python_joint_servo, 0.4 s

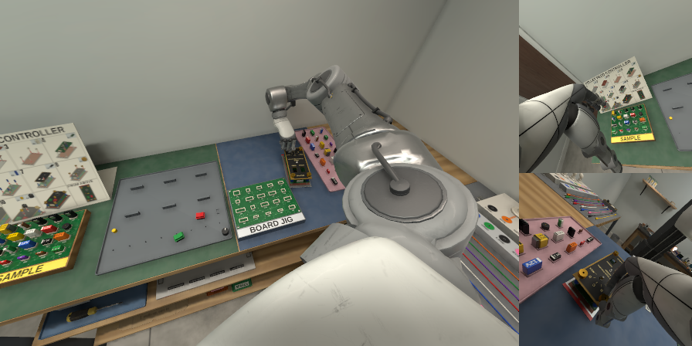R joints 70 61 -116 35 -49 98 -6, 550 -567 59, 0 0 -100, -96 29 0, 5, tips 17 35 122, 19 65 124, 7 47 73, -11 44 64. L joints 51 74 -16 127 73 -99 54, 580 345 417, 0 0 -100, -100 0 0, 104, tips 9 10 133, 25 -112 135, 6 -113 135, -11 -113 131. Torso joints 826. Base. Head -39 48. Camera 117 -50 643, 51 -42 -75, -63 -77 0
right.servo_j([1.219, 1.063, -2.027, 0.616, -0.848, 1.704, -0.102])
right.gripper.move(0.005)
right.move_thumb(0.017, 0.035, 0.122)
right.move_index(0.019, 0.065, 0.124)
right.move_middle(0.007, 0.047, 0.073)
right.move_ring(-0.011, 0.044, 0.064)
left.servo_j([0.894, 1.284, -0.281, 2.215, 1.273, -1.730, 0.944])
left.gripper.move(0.104)
left.move_thumb(0.009, 0.010, 0.133)
left.move_index(0.025, -0.112, 0.135)
left.move_middle(0.006, -0.113, 0.135)
left.move_ring(-0.011, -0.113, 0.131)
torso.move(0.826)
base.move(0.000, 0.000, 0.000)
head.move(-0.686, 0.844)

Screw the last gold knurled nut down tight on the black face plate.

right.servo_j([1.084, 1.156, -1.910, 0.607, -0.477, 1.605, 0.469])
right.gripper.move(0.000)
right.move_thumb(0.018, 0.045, 0.119)
right.move_index(0.020, 0.054, 0.119)
right.move_middle(0.007, 0.047, 0.069)
right.move_ring(-0.011, 0.046, 0.060)
left.servo_j([0.892, 1.284, -0.281, 2.215, 1.271, -1.729, 0.944])
torso.move(0.827)
head.move(-0.684, 0.844)
